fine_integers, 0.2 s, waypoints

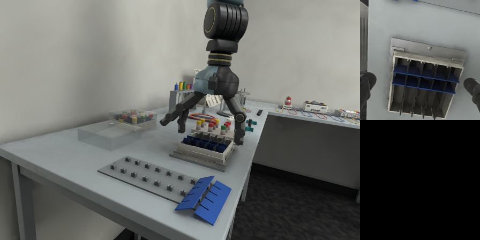R 501 92 83, 2 -2 -100, 99 14 1, 138, tips 0 -81 177, 30 125 156, 0 80 178, -30 125 157. Camera 352 608 235, 41 -88 -23, -89 -44 9
50106,9152,8321,20434,23556,-57,13769,0,-8099,17678,3034,12511,15646,0,8000,17797,-3034,12520,15652

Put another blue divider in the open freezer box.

48448,14098,8207,15837,26174,-595,13914,0,-8153,17668,3034,12526,15631,0,8021,17776,-3034,12530,15640
